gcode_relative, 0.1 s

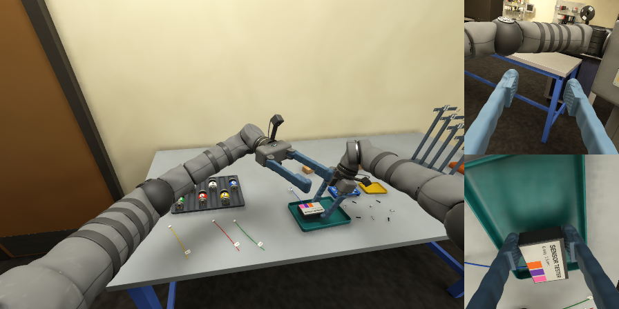R 687 -150 45, -11 24 -97, -91 -42 0, 53. L 481 -56 326, -66 -75 3, -75 66 2, 60. Camera 106 26 599, 81 25 -53, 30 -96 0

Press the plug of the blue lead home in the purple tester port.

T1 G91 G1 X-0.3 Y-0.5 Z-4.2 A0.0 B0.0 C0.0 S42.8
